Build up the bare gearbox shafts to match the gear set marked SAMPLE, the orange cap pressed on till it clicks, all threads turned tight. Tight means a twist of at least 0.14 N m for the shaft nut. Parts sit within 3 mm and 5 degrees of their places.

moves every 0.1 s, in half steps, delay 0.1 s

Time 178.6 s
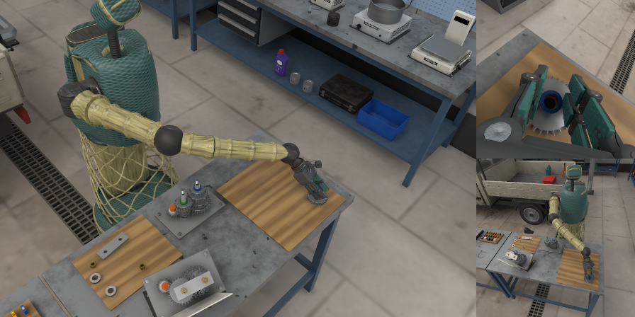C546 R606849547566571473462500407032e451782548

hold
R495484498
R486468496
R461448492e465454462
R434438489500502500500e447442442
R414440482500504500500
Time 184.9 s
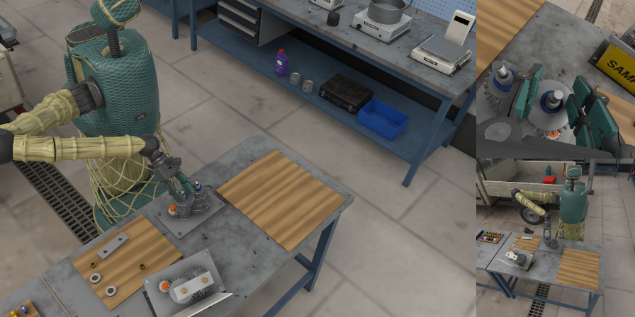C546 R466823517559570461445499417045e323749500

R493494504
R486482508500500500510
R469468506
R448458497500502500500
R435466470500506500500
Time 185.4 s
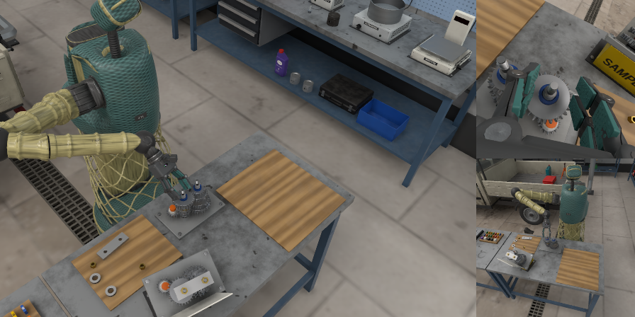C546 R461818518559570460445499417055e319748501

R435490440500512500500
R443514418501514502500e428542506
R449524409501514502500
R450530411500514500500
R451530413500514500500
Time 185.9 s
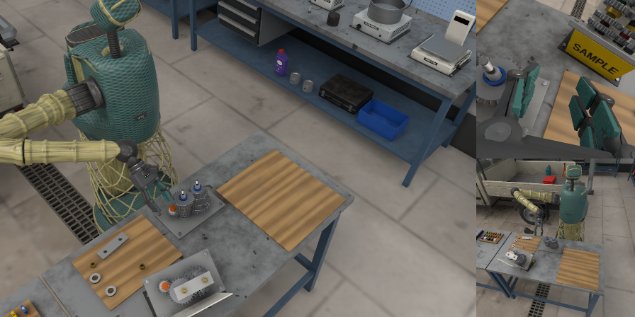C546 R447818502555571456437500422055e299755504

R453530412500512500500
R452530410498512501500
R451530413498514501500e461538508
R451528413500514500500
R453528412500512500500
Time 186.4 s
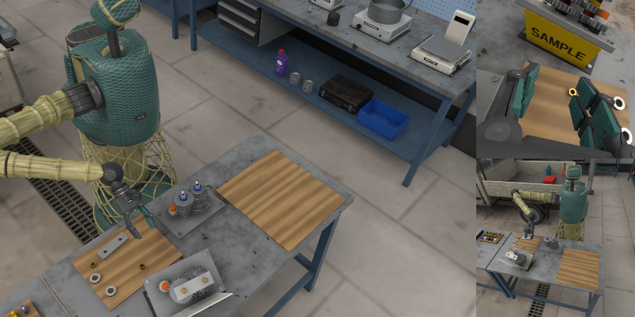C546 R433826478550571449429500430055e286765507

R453528412498512501500
R453530412498514501500
R453528412500514500500
R452530414500512500500
R452530414500512500500e488524502
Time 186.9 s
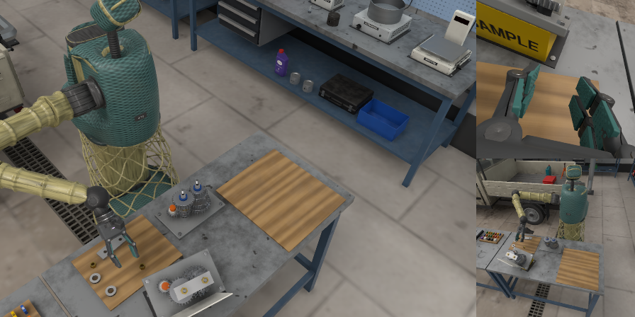C546 R419835451543571444420500440055e279771509

R457536419500514500500
R461542426498512501500
R471540448498508501500
R485534474
R496524493
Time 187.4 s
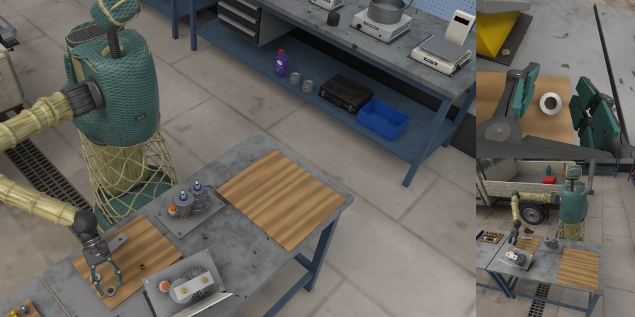C546 R409845432537571440415500447055e277776509

R500510500
hold
hold
hold
hold
hold
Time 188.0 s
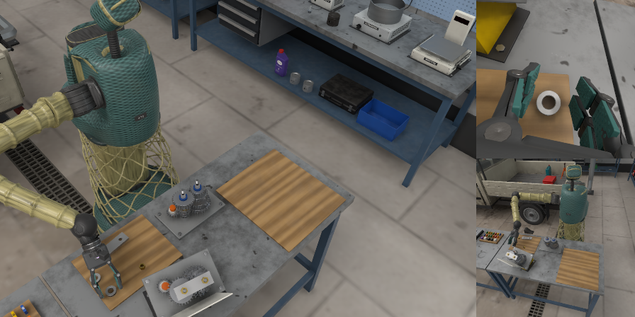C546 R408848432537571440415500447055e278777508

R503496501
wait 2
R501500502
R501508502
R499516503
R499520503
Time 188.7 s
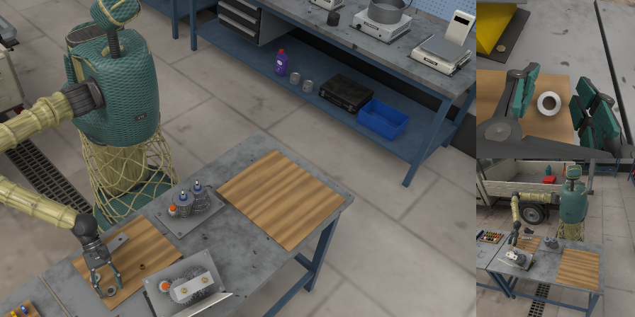C546 R409848432537571440415500447055e278777508

R499518503
R501510502
hold
hold
R501498502500500500470
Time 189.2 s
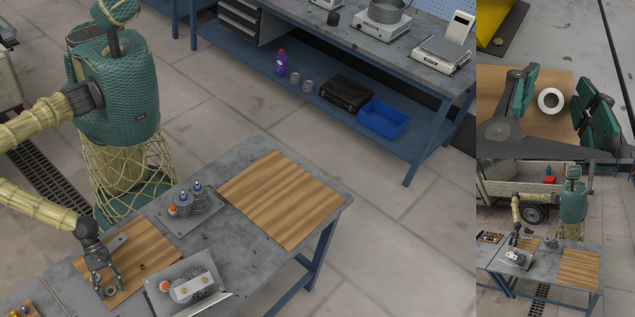C546 R408852432537571440415500447055e279778508

hold
hold
hold
hold
hold
R504482507
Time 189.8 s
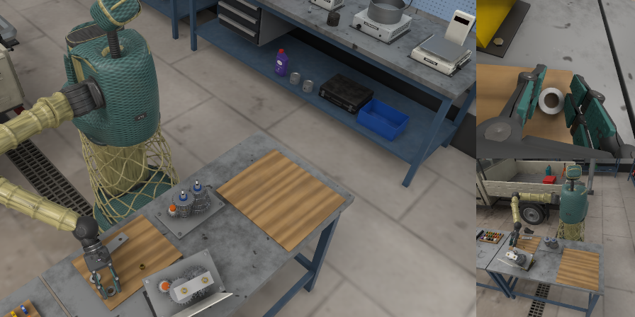C546 R408852432537571440415500447037e279778508

R511466515
R525452536500496500500
R540446560500492500500
R551446575500490500500
R556452583500488500500e518482495
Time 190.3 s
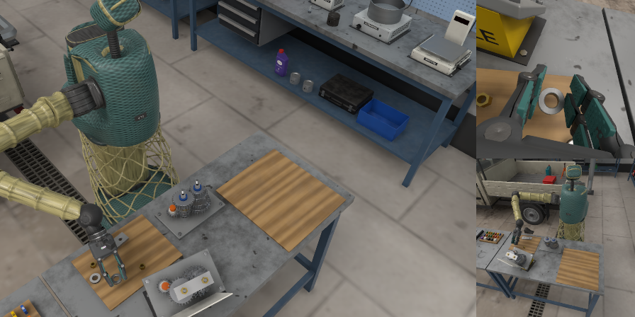C546 R414841441539571441417500444037e279775508

R560456588500486500500e521482493
R560458588500486500500
R558458587500488500500
R560456588500488500500
R560456588500488500500
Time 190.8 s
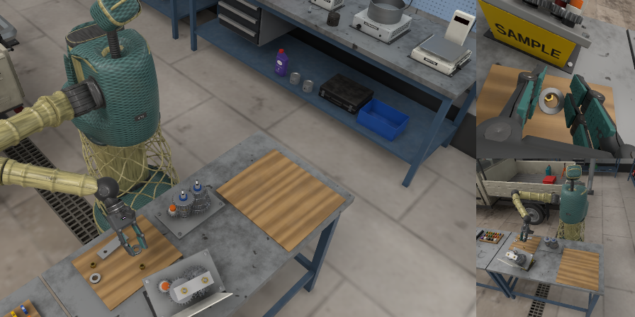C546 R428831462545570445423500436037e285768506

R560456588503488501500e543464490
R558458587503486501500
R559456589500486500500
R559456586499488498500
R560456588500488500500
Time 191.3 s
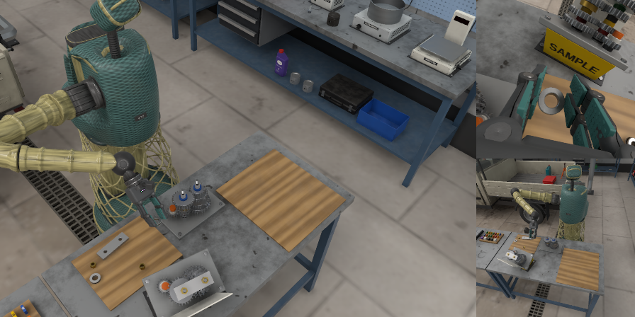C546 R446818488552571451432500427037e296757504

R559458589500488500500e560456496
R559458589500488500500e563460497
R556462583500486500500
R552468576502486499500
R538486556502490499500
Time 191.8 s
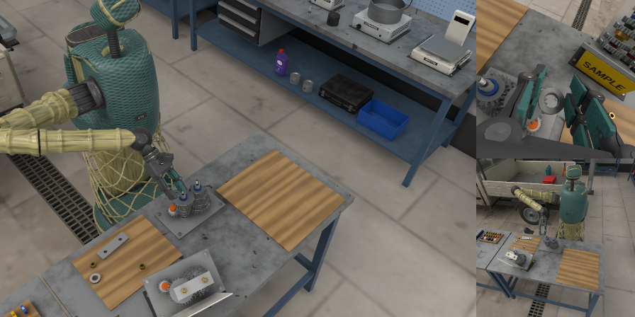C546 R461808511557571457441499420037e313745504

R525504536
R511508516
hold
hold
hold
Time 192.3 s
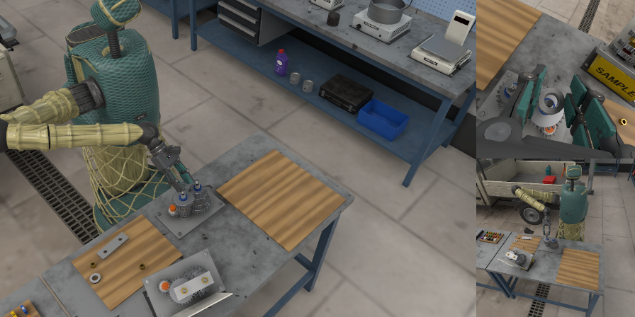C546 R466808518558571460443500418037e321741504

hold
hold
R500500500
hold
R500500500
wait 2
R500514500
R500530500
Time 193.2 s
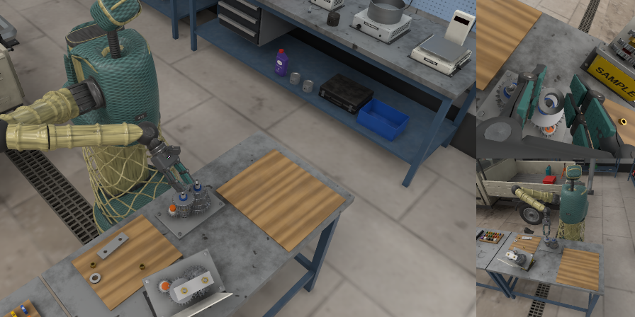C546 R466808517558571460443500418037e320741504

R500538500e508522489
R501538502e507524487
R501532502
R501524502
R500520500
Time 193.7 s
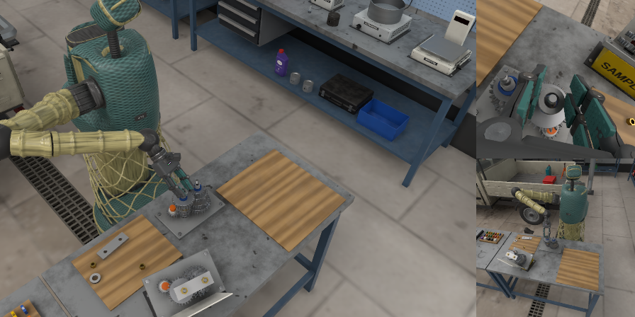C546 R466816517558571460443500418037e322745501

R500520500
hold
R500504500
hold
hold
R500500500
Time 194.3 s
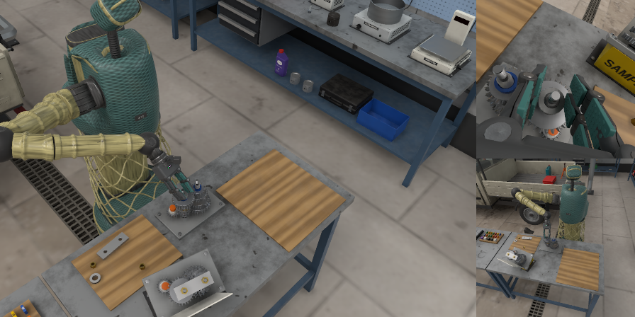C546 R466820517558571460443500418037e323747500

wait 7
R500500500500500500513
hold
hold
hold
R499496503
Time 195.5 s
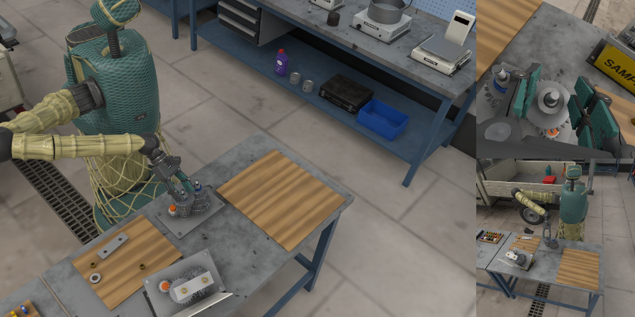C546 R466820517558571460443500418050e323747500

R490488508
R478476510500500500505
R456462504
R436460492500504500500
R424478467500510500500
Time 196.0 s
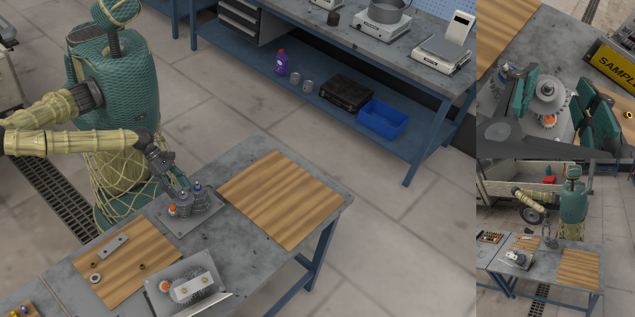C546 R459814518558571460443500418055e317746502

R424502442500516500500e415538511
R430522427501516502500e422550507
R434532422499516503500e429550508
R436534421498516501500
R437532420500516500500
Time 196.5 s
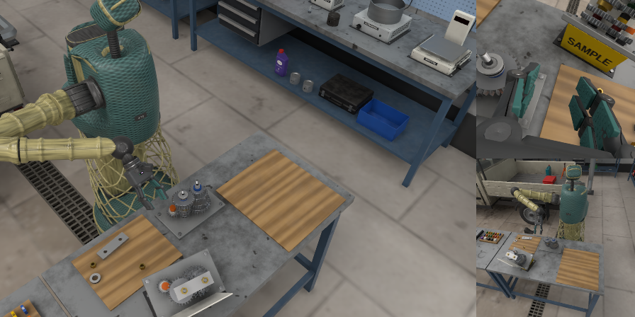C546 R439818501552571452432500426055e294755506

R436532421500514500500
R437534423500514500500
R436534421498516501500
R437532423498516501500
R437532423500514500500
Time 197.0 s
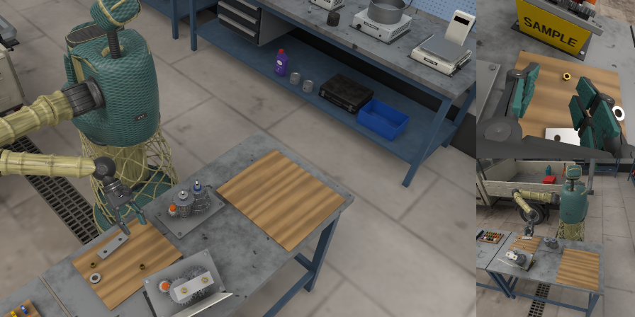C546 R422827480545571446423500436055e278768510

R436532421500516500500
R437532423498516501500e460540518
R437532425498514501500e464542518
R437534423501516502500
R438534427500516500500
